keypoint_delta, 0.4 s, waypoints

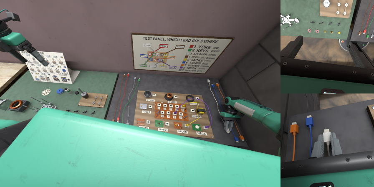R 660 738 152, -7 62 -78, -100 0 10, 17. L -504 293 364, 0 100 0, 98 0 -20, 110. Base. Camera 760, 0 85 53, 100 0 0

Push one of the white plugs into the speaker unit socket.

R441335507489553558523553555 L500500499499500501499500501 B500500500
